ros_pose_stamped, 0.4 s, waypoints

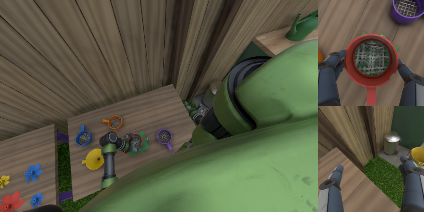R 317 -484 125, 55 -59 -60, -78 -62 -10, 126, tips 0 -75 146, 12 74 147, -12 74 147. L 306 49 88, 18 -39 -90, -97 -21 -10, 108, tips 0 63 146, 12 -62 147, -12 -62 147. Base. Camera 86 -31 987, 39 -22 -90, -49 -87 0
right_pose: {position: {x: 0.3165, y: -0.4837, z: 0.1249}, orientation: {x: 0.796, y: -0.406, z: 0.422, w: 0.155}}
right_gripper: {position: 0.1261}
right_thumb: {thumb_x: 0.0000, thumb_y: -0.0748, thumb_z: 0.1456}
right_index: {index_x: 0.0115, index_y: 0.0736, index_z: 0.1467}
right_middle: {middle_x: -0.0115, middle_y: 0.0736, middle_z: 0.1467}
left_pose: {position: {x: 0.3064, y: 0.0485, z: 0.0884}, orientation: {x: 0.753, y: -0.619, z: 0.198, w: 0.099}}
left_gripper: {position: 0.1079}
left_thumb: {thumb_x: 0.0000, thumb_y: 0.0629, thumb_z: 0.1459}
left_index: {index_x: 0.0115, index_y: -0.0624, index_z: 0.1468}
left_middle: {middle_x: -0.0115, middle_y: -0.0618, middle_z: 0.1469}
base: {forward: 0.0000, left: 0.0000, turn_left: 0.000}

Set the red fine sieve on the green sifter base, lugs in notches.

right_pose: {position: {x: 0.3165, y: -0.4837, z: 0.1248}, orientation: {x: 0.795, y: -0.406, z: 0.422, w: 0.155}}
left_pose: {position: {x: 0.3071, y: 0.0452, z: 0.0819}, orientation: {x: 0.757, y: -0.625, z: 0.174, w: 0.078}}
left_gripper: {position: 0.0932}
left_thumb: {thumb_x: 0.0000, thumb_y: 0.0544, thumb_z: 0.1471}
left_index: {index_x: 0.0115, index_y: -0.0549, index_z: 0.1480}
left_middle: {middle_x: -0.0115, middle_y: -0.0545, middle_z: 0.1478}
